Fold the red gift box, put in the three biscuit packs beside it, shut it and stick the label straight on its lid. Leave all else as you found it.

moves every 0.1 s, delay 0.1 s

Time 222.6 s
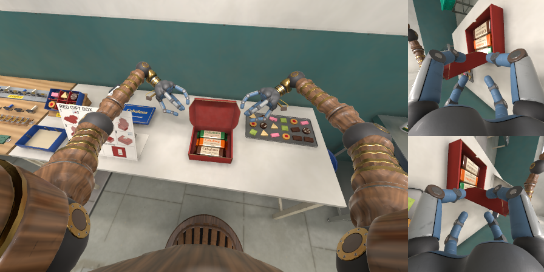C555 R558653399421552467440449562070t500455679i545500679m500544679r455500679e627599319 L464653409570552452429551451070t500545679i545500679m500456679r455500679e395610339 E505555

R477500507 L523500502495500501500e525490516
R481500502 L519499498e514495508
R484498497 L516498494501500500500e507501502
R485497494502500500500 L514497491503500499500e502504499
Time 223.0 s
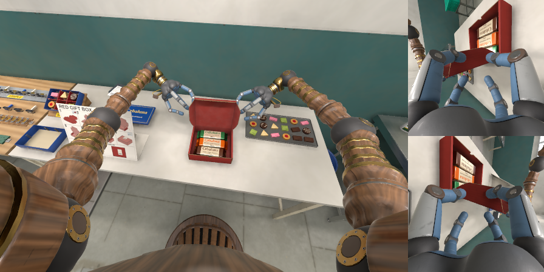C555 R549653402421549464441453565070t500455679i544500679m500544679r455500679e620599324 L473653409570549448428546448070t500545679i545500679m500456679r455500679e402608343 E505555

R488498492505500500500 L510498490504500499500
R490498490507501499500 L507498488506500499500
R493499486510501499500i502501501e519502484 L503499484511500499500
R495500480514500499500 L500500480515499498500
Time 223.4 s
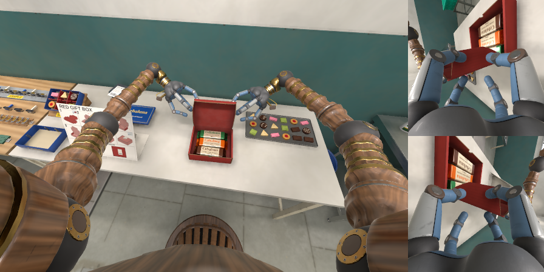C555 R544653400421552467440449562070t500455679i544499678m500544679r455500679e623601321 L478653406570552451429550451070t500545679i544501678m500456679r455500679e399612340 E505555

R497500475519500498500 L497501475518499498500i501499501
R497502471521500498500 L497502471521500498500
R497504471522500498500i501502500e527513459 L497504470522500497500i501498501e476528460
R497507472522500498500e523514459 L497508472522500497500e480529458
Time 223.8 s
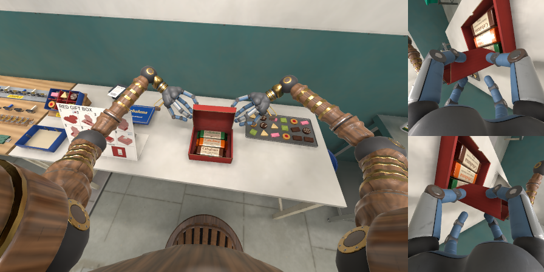C555 R542654390423561482438436546070t500455679i545499679m500544679r455500679e637605306 L478654397571562467430563467070t500545679i544501679m500455679r455500679e385623324 E505555

R497510474522500498500e518517458 L497511473522501497500e487531456
R497513475522500498500e514520457 L497513474522501497500e493533453
R497514476522500498500 L498515476521500497500e498533451
R497516477522500498500 L498516477521500498500i501500500
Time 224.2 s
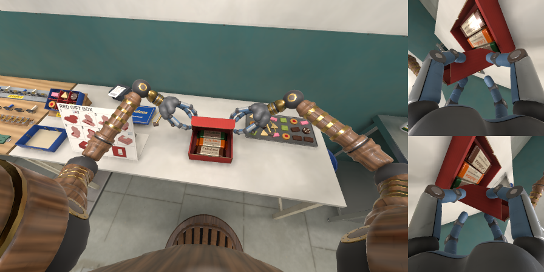C555 R541658380425566505436426522070t500455679i545501679m500545679r455500679e647612287 L476658387574566490433574491071t500545679i545499679m499455679r455500679e378638303 E505555

R498517479521500497500 L498517479521500498500
R498518482520500498500 L498518481520500498500
R499516485518500498500 L497517485517500499500
R501514488514501498500i499500500e497515469 L497515489514501499500
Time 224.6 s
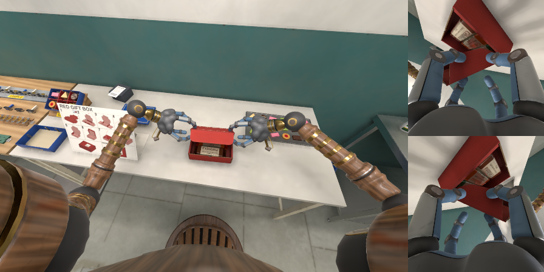C555 R540666373427563526434425497070t500455679i545501679m500545679r455500679e648623266 L476666379577563512436575515071t500545679i545500679m499455679r455500679e383653279 E505555

R502510492509501499500 L496510494510501499500m502502499
R503505496505500499500 L495505497505500500500
L496502498
R501500499
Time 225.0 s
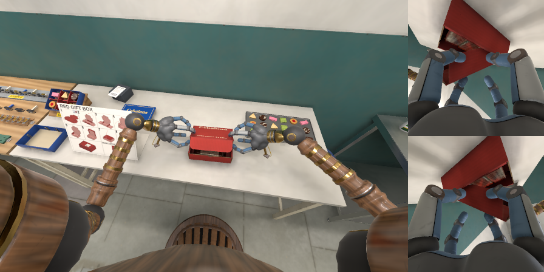C555 R541670370428559536433427486071t500455679i545500679m499545679r455500679e647627256 L474670377577559521437572528071t500545679i545500679m500455679r455500679e388659267 E505555

hold
L499499499m501503500
Li499500500
hold
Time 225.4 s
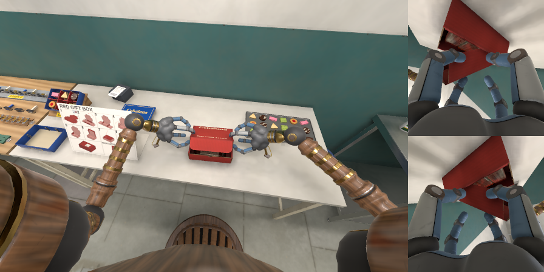C555 R542670369428560536432428486070t500455679i545500679m500545679r455500679e648627256 L474670376577560521437572527071t500545679i545499679m500454679r455500679e388659267 E505555

hold
L499500499
Ri500500501
Lm501503499
hold
Ri501500500
R502495501499501500500
R510485506497502500500
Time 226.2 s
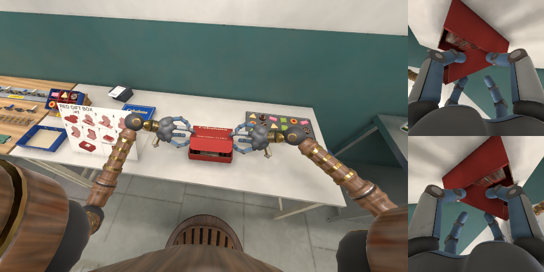C555 R542670369428560536432428486070t500455679i544500679m500545679r455500679e648627256 L474670376577560521437572527070t500545679i544499679m500455679r455500679e388659267 E505555

R515476506494504497500e509485510
R512472499490510493500e510482513 Lm502503499
R507471493488515490500e511477518
R500472491487517488500e509475529
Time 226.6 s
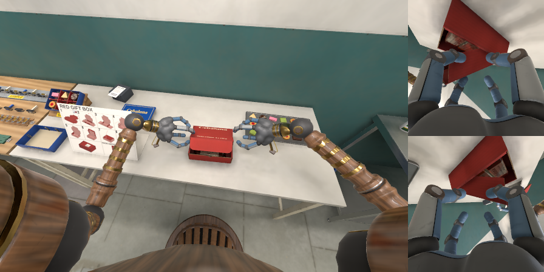C555 R547662371435567536428430498070t500455679i545500679m500545679r455500679e651621259 L474670376577560521437572527070t500545679i544499679m500455679r455500679e388659267 E505555

R492474491486517487500
R482478493486517487500
R474481495487517488500 Lm502502499
R467485495488516489500
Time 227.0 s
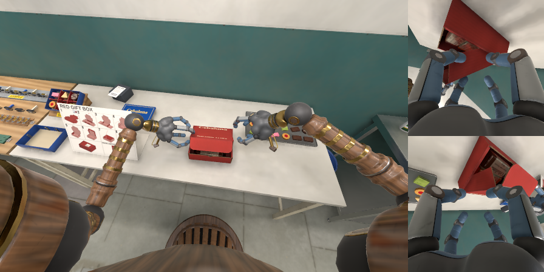C555 R545651368458584534421448531070t500455679i545500679m500545679r455500679e652610277 L474670377577560521436572527070t500545679i544499679m500456679r455500679e388659267 E505555

R463488493489515489500
R461491491489513490500
R457495489490512491500e454485564
R455497488490512491500e449480562
